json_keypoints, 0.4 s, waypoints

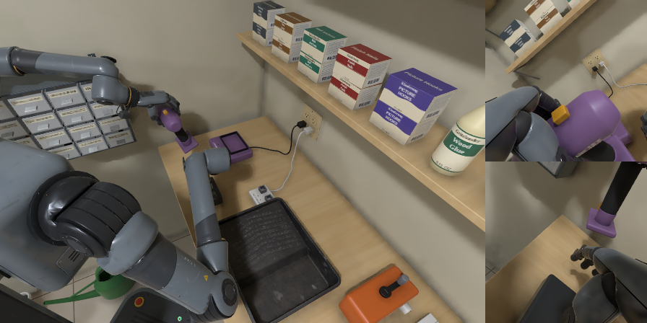R 458 -195 991, -1 -2 -100, 70 71 -2, 96, tips 17 -33 109, 31 126 110, 6 127 111, -20 127 108. L 551 -34 1177, 27 -21 -94, -74 58 -34, 36, tips 18 -16 123, 25 -68 125, 6 -68 125, -15 -72 121. Camera -74 -513 1712, 67 22 -71, 32 -95 1
{"right": {"points": [459.3, -193.1, 1111.4, 416.9, -236.5, 992.7, 498.2, -153.8, 990.1], "thumb": [16.8, -32.6, 109.1], "index": [31.4, 126.1, 110.0], "middle": [5.6, 127.1, 111.0], "ring": [-20.1, 127.1, 107.7]}, "left": {"points": [519.0, -9.1, 1289.7, 530.6, -17.8, 1167.3, 571.9, -50.4, 1186.3], "thumb": [17.9, -15.6, 123.1], "index": [25.4, -68.1, 124.7], "middle": [5.6, -67.9, 124.7], "ring": [-14.8, -72.2, 120.6]}}

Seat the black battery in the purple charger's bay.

{"right": {"points": [460.5, -194.9, 1110.7, 417.7, -237.8, 992.1, 498.9, -155.0, 989.4], "thumb": [16.9, -33.2, 108.8], "index": [30.9, 126.3, 110.2], "middle": [5.6, 127.0, 111.0], "ring": [-19.7, 127.1, 107.6]}, "left": {"points": [519.0, -10.3, 1292.3, 536.2, -23.1, 1172.4, 566.6, -47.2, 1186.5], "thumb": [20.8, -43.3, 117.1], "index": [23.6, -48.0, 118.2], "middle": [5.6, -57.3, 120.6], "ring": [-15.2, -71.3, 120.1]}}
